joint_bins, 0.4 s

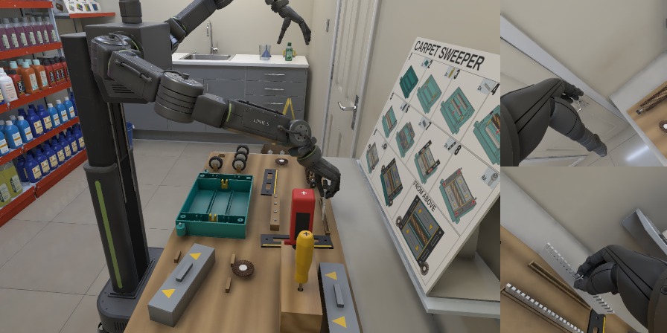R joints 79 43 -101 65 66 -37 38, 674 -303 86, 1 0 -100, 100 0 1, 0, tips 13 34 105, 20 46 105, 5 45 106, -8 34 51, -17 33 47. L joints 134 36 -116 94 95 -68 56, 573 147 438, 0 0 -100, -100 0 0, 81, tips 13 10 103, 18 -89 104, 3 -90 105, -11 -90 102, -24 -88 86. Torso joints 820. Base. Camera 537 -1093 548, -8 89 -44, 100 10 1

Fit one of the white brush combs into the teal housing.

136 180 126 224 83 103 181 0 128 128 128 128 128 128 128 128 128 128 128 127 128 128 126 128 128 128 127 128 128 128 255 128 128 128 128 128 128 128 128 128 128 128 128 128 128 128 128 128 128 128
